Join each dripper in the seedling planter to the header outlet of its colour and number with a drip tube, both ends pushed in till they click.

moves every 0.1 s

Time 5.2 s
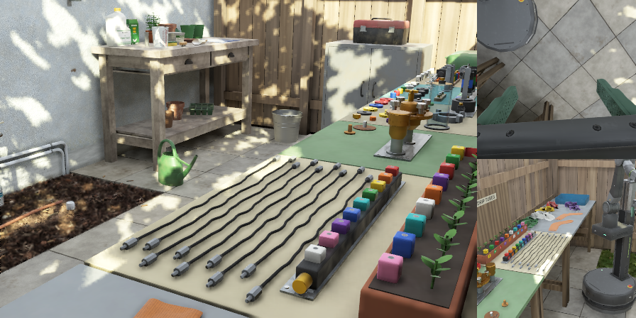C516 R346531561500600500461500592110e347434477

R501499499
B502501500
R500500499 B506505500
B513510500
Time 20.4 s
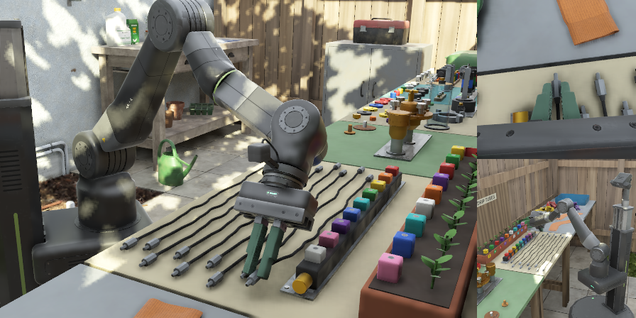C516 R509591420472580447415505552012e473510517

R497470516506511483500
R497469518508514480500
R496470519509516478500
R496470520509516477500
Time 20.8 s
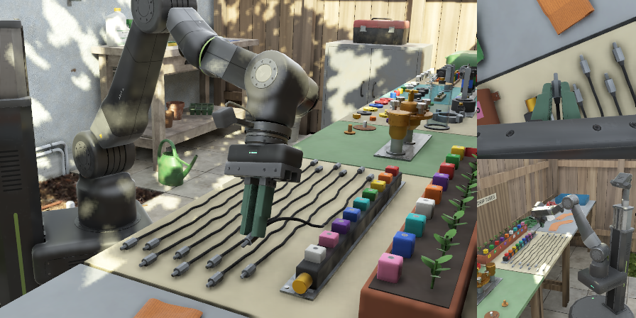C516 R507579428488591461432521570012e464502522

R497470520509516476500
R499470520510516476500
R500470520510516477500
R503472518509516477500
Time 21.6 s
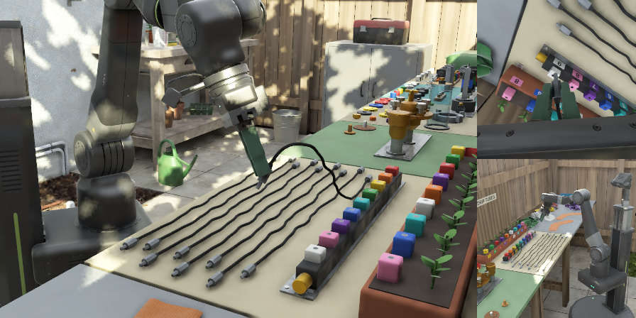C516 R513561439540589480491525596012e447491532

R523511494509516476500
R525515491509516476500
R525516490509516477500
R524518491507514480500
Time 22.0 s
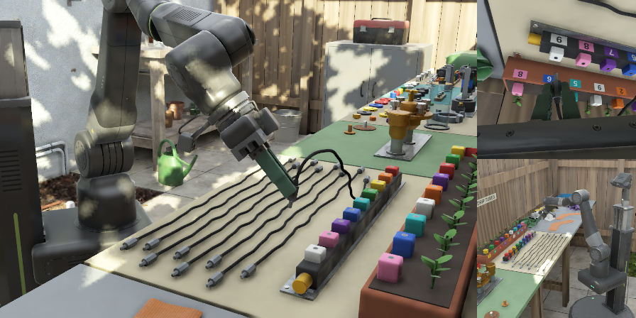C516 R524568435564574479521510597012e447492528

R522521491506511483500
R519522492504508488500
R514521493502505493500
R509516497501502497500
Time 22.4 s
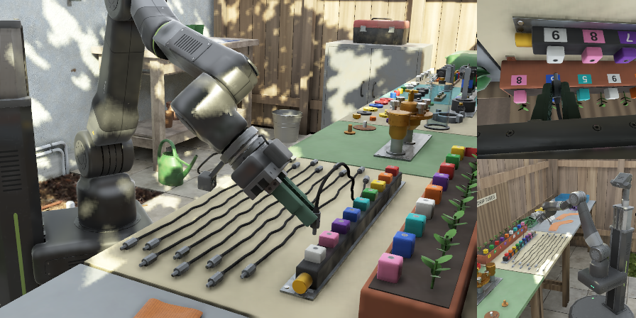C516 R531576432572565476531501595012e451496522

R504511499
R501505500
hold
R499501501
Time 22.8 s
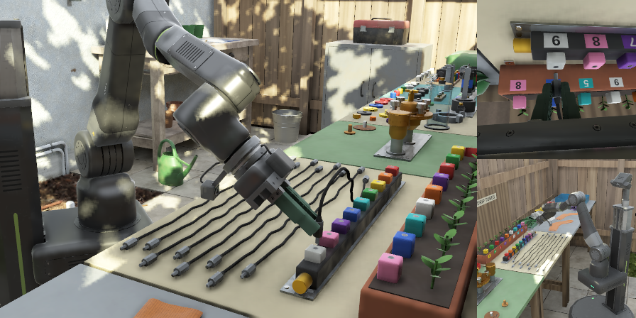C516 R532579431572565476532500595012e452497520

hold
hold
R499501502
R499504502
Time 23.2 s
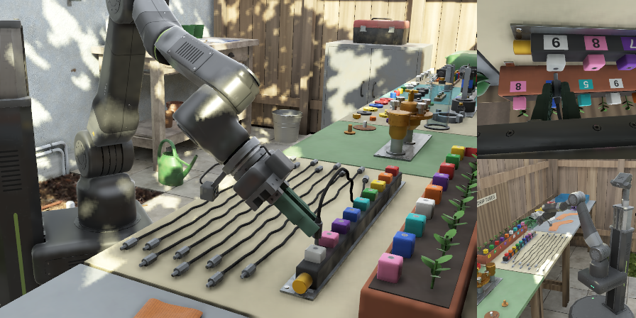C516 R532580431572565476532500595012e452497520

R499507502
R499508501
R500508501
R500508501
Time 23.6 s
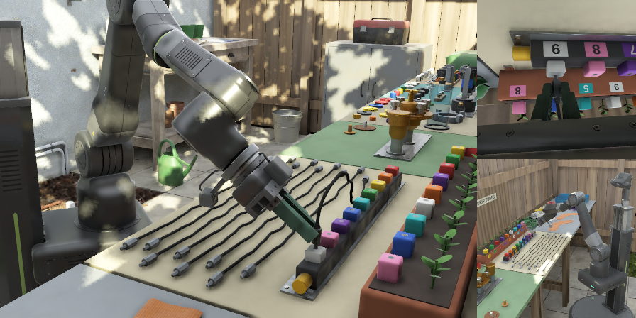C516 R531582432572565476532500595012e452498519

hold
hold
hold
R500509501
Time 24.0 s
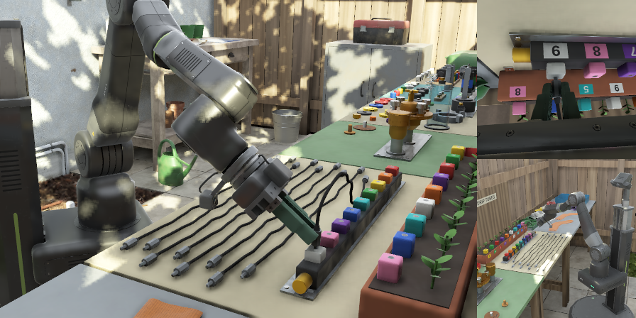C516 R531583432573564476532500595012e452498519

R500514501
R500519501
R500524501
R500526501502500503500
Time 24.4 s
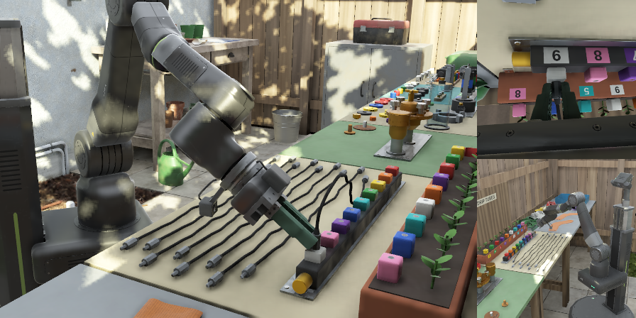C516 R531585432575562475532501595012e452499518

R500522501
R500517501
R500510501
R500502501
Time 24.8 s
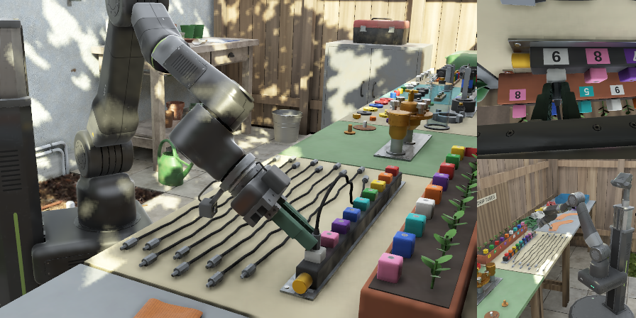C516 R531585432574562475532500595012e452499518

R500496501
R500495501
hold
hold
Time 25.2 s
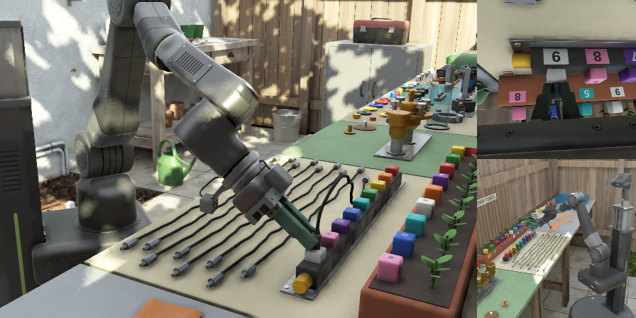C516 R531585432572565476532500595012e453499518

hold
hold
R499496501499500499512
R499497501
R499498501
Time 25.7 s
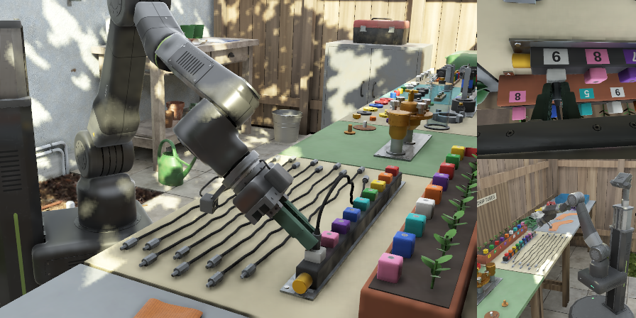C516 R531585432572565476532500595012e453498519

R499499501
R496497501
R493493503
R487484508501501500500
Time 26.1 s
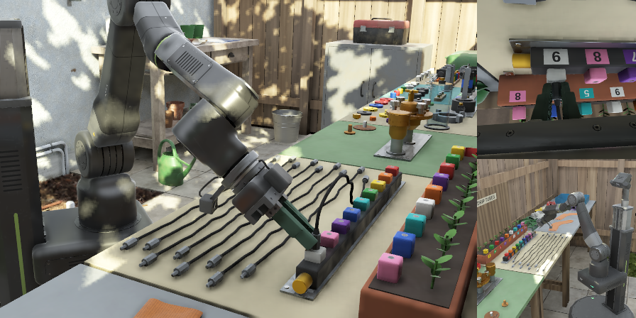C516 R531585432572565476532500595012e452498519

R481474514503503501500
R475464524506505503500
R479467529511508505500
R484465536515511507500
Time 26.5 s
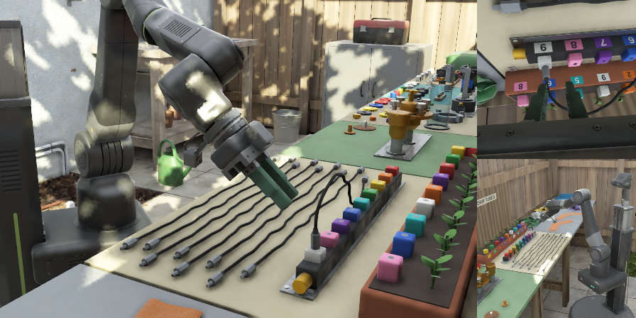C516 R522570442567571477541491591024e445491530

R487466543517513509500
R496473549519514510500
R506482552519515510500
R518494554519515510500
